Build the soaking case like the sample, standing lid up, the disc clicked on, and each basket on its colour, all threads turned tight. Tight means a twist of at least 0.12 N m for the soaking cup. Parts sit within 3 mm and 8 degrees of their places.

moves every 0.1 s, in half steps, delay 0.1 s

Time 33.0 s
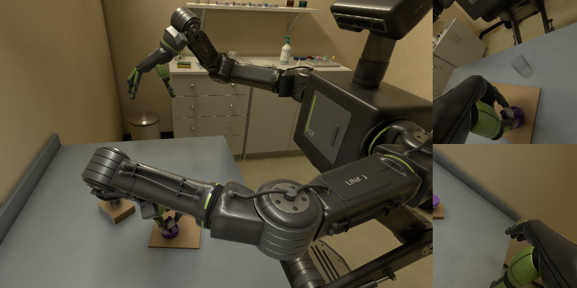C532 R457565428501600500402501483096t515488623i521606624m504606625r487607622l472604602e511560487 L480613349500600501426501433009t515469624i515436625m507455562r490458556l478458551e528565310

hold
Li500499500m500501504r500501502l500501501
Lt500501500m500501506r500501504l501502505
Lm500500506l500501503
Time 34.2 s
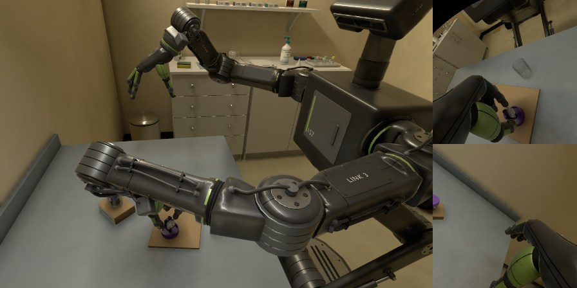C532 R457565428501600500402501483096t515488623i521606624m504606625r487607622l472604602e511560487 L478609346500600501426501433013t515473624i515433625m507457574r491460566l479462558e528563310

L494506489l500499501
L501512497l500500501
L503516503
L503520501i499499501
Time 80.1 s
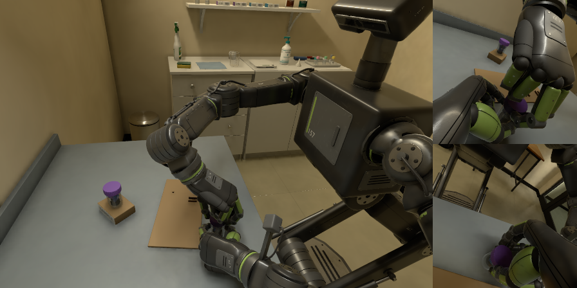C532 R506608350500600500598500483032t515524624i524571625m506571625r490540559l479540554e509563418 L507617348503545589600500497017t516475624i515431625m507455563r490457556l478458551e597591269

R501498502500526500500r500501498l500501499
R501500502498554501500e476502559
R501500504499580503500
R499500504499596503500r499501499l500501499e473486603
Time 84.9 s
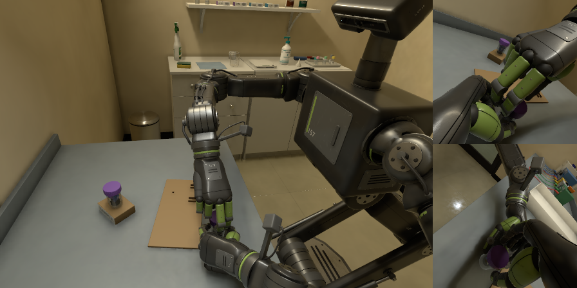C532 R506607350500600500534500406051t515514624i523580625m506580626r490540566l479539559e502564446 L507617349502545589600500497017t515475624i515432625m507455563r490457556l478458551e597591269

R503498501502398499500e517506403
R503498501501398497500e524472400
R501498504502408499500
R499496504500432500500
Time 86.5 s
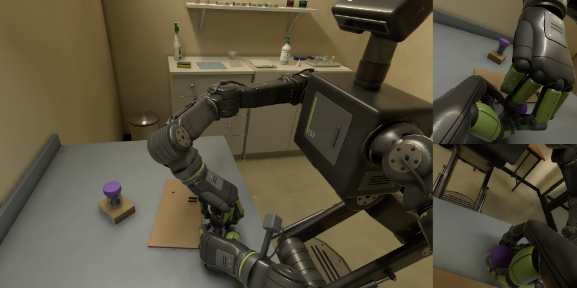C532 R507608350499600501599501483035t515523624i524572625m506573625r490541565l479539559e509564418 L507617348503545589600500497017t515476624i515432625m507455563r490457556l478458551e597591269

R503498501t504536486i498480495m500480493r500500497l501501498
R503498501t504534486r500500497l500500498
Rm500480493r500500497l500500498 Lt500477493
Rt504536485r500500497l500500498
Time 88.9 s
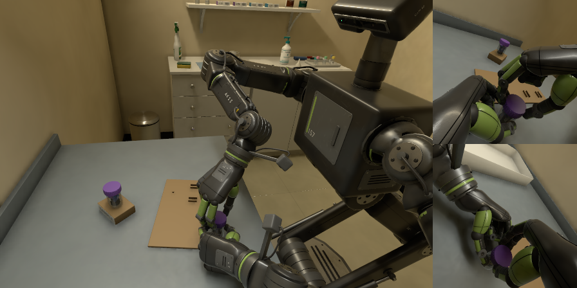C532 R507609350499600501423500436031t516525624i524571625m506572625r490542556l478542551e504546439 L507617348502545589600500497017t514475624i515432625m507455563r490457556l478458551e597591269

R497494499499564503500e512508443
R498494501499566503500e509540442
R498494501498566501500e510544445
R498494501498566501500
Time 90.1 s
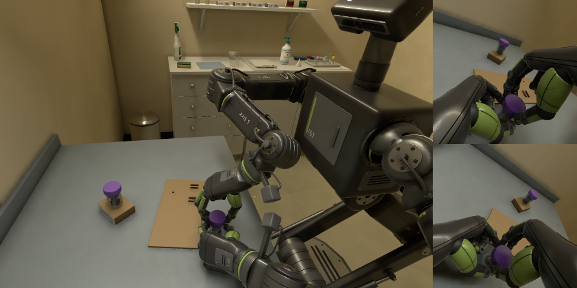C532 R507610350499600500401499512032t515525624i524571625m506572625r490543556l478542551e509554419 L507617349503545589600500497017t514474624i514431626m507455563r490457556l478458551e597591269

hold
R501496502500506500500 Lt502479494
R501496502500520500500
R503498501500530500500
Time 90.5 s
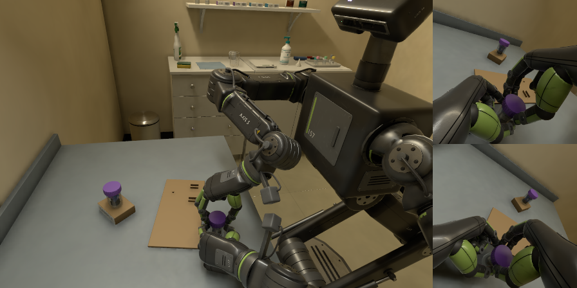C532 R507610350499600501401499515032t516524624i524571625m506573625r490543556l478542551e510554418 L507617348503545589600500497016t513474624i514431626m507455563r490457556l478458551e597591269

R503498501498534501500
R501498504498534501500
R501498504500534500500
R501498504500530500500
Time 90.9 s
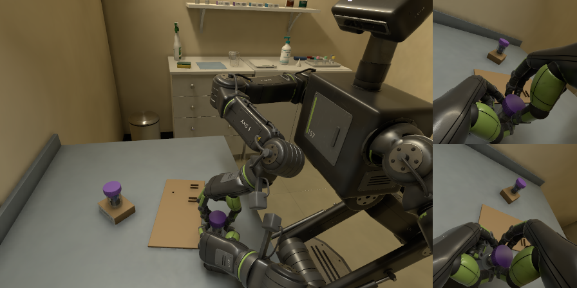C532 R507610349499600500407499536032t513525624i525571625m506573625r490543556l478542551e512556413 L507617349503545589600500497016t513474624i514431626m507455563r490457556l478458551e597591269

hold
R501498502500500500500t510537485i496482495 L501498502500500500500
R501498502500496500500
L501498502t504480495
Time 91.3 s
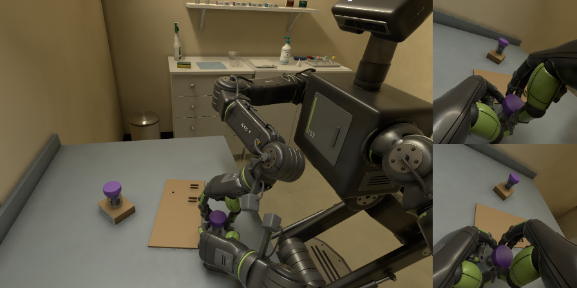C532 R507610349499600501411498546032t512525624i525571625m506573625r490543556l478542551e513557411 L507617349504545589600500496016t512474624i514431626m507455563r490457556l478458551e596591269

hold
Rt511537484m500479492
Rt510534487i497483495m500481493 Lt504481495i504523492
Rt505516496i498492498m500491497 Lt502492498i502511497
Rt499500500i500501500m500501500 Lt500501500i500499500
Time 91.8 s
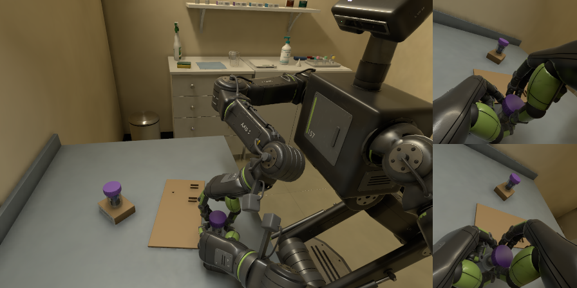C532 R507610349498600501411498545032t513525624i524571625m506573625r490543556l478542551e513557411 L507617349504545589600500496016t513474624i514431626m507455563r490457556l478458551e596591269

Rt499498500i500503500m500503500 Lt500503500i499498500
Rt500497500i500505500m500504500 Lt500504500i499496500
Rt502493500i499506500m500506500r500498502l500499502 Lt501508500i500493499m500501504r500501502l500501501
Rt503494500m500504500r500499504l500499503 Lt502506500m500501506r500502506l501502505
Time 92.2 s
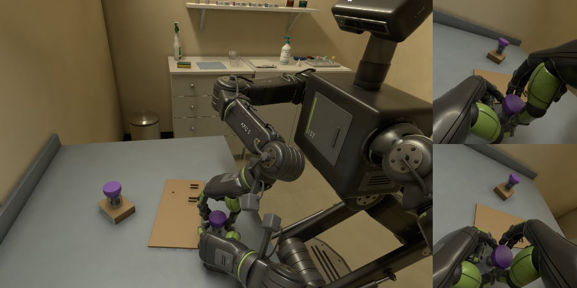C532 R507610349498600501411498545038t512522624i525574625m506576625r490543556l478542551e513557411 L507617349504545589600500496020t513477624i514428626m507455563r490457556l478458551e596591269

Rt502497500i499500500m500498500r500499503l501497504 Lt502503501i501497500m500500506r500501505l500502504
Rt501497500i500502500m500499500r500499506l501499505 Lt501503500i500498500m500500506r500501503l501502504
R503490501t501493500i500506500m500505500 L500492494t501508500i501493500m500500505r500502504l501502503
R503478501r500500504l500501503e503478501 L500486483i500494500
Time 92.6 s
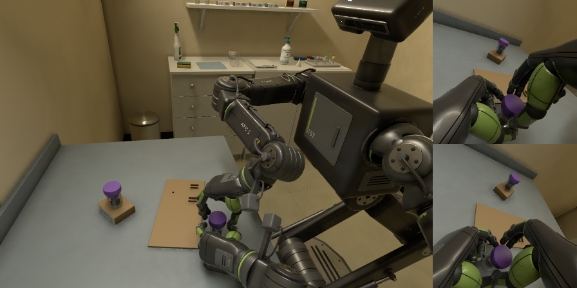C532 R507610349499600501411498546047t514516624i524578625m506578625r490541561l479539556e513557411 L507617349503545589600500496029t514483624i515422625m507456570r490459561l478461555e597591269

R501460504r500500502l500500502e506450500 L501476466m500500502l500500502
R499446504r500500502e511430500 L500468453r500500502
R501440502e512442498 L499462449
R501444502e513450500 L500462451r500499501l500499501
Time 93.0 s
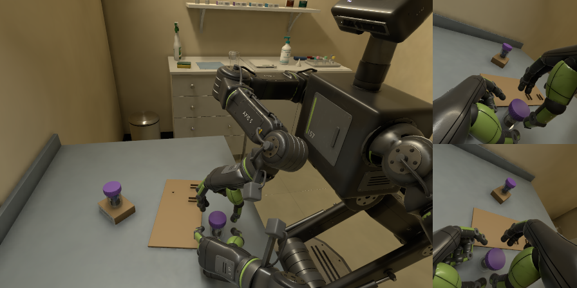C532 R507604350499600501411498546059t515510624i524584625m506584625r490540565l478540559e514548411 L507613343503545589600500497039t515490624i515416625m507456574r490461564l479462558e599587267

R501456502e513458500 L499468462
R501468502e511468500 L500478477
R501482502e508482497 L500486489
hold
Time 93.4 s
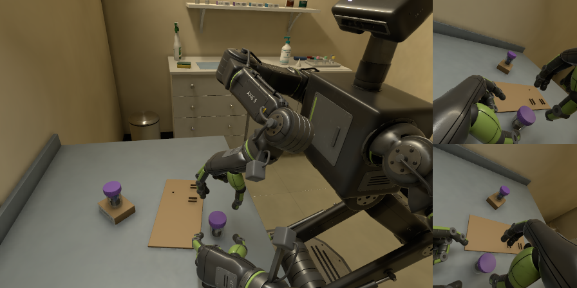C532 R507593349499600500411499546060t515509624i524584625m506584625r490540566l478539559e516539412 L507607333503545589600500497040t515491624i515416625m507456574r490460566l479461559e602583266

hold
hold
hold
hold
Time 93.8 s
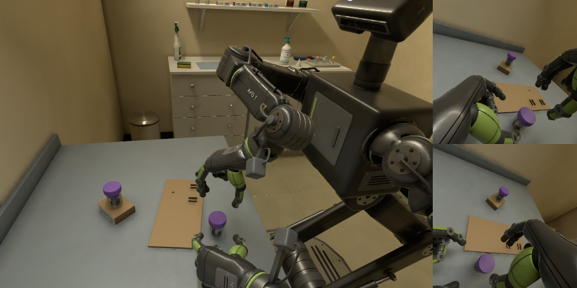C532 R507592349499600500411499546060t515509624i524584625m506584625r490540566l478539559e516538412 L507606332503545589600500496040t515491624i515416625m507456574r490460566l479461559e602582266

hold
hold
hold
hold
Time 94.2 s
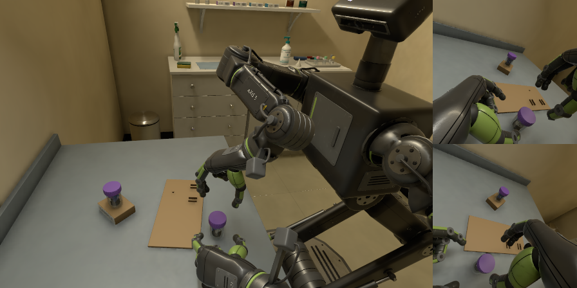C532 R507592349499600500411499546060t515509624i524584625m506584625r490540566l478539559e516538412 L507606332503545589600500496040t515491624i515416625m507456574r490460566l479461559e602582266

done
